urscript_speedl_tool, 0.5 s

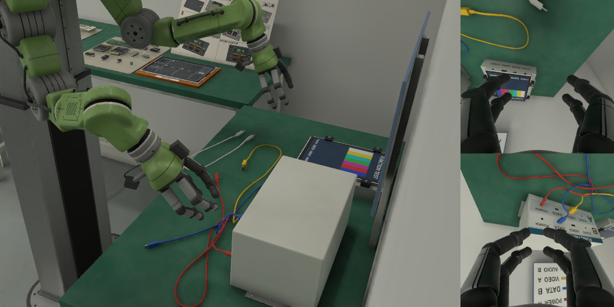R -28 577 730, 67 74 -2, 3 0 100, 19, tips 18 -18 146, 18 17 146, -18 18 147, -18 -18 146. L 169 603 1278, 47 88 -10, 23 -1 97, 93, tips 18 56 147, 18 -53 147, -18 -54 147, -18 54 147. Base. Camera 769, 2 54 84, 100 -3 0

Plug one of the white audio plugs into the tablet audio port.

speedl(in_tool([0.000, -0.001, 0.001, 0.00, 0.00, 0.00]), a=5) # right
rq_move(215) # right
set_thumb([0.000, 0.000, 0.000]) # right
set_index([0.000, 0.000, 0.000]) # right
set_middle([0.000, 0.000, 0.000]) # right
set_ring([0.000, 0.000, 0.000]) # right
speedl(in_tool([0.111, -0.022, 0.020, -0.42, 0.49, -1.02]), a=5) # left
rq_move(138) # left
set_thumb([0.000, -0.026, -0.006]) # left
set_index([0.000, 0.037, -0.033]) # left
set_middle([0.000, 0.035, -0.032]) # left
set_ring([0.000, -0.035, -0.032]) # left
set_base([0.000, 0.000, 0.000])
